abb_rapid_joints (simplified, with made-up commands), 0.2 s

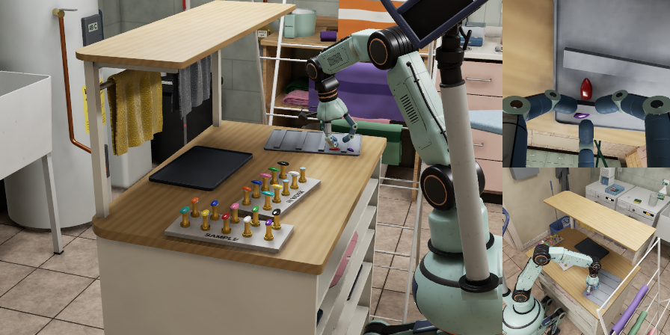R joints 42 17 90 -4 71 62, 331 -346 875, -24 -8 -97, -19 -97 13, 24, tips 0 -20 133, 17 10 133, -18 10 133. Torso joints 82. Base. Camera -60 1735 1600, 29 -89 -36, -95 -31 0
MoveAbsJ [41.8,17.3,89.5,-4.4,71.0,61.7], v10, fine, tool0;
g_MoveTo 24.1;
Set_thumb [0.0,-19.9,132.8];
Set_index [17.2,9.9,132.8];
Set_middle [-17.7,10.1,132.8];
Set_torso [82.5];
Set_base [0.0,0.0,0.0];

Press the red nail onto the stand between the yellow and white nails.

MoveAbsJ [41.5,17.9,90.5,-4.4,69.4,62.1], v60, fine, tool0;
g_MoveTo 24.3;
Set_thumb [0.0,-20.5,133.0];
Set_index [17.5,9.8,133.0];
Set_middle [-17.6,10.4,132.7];
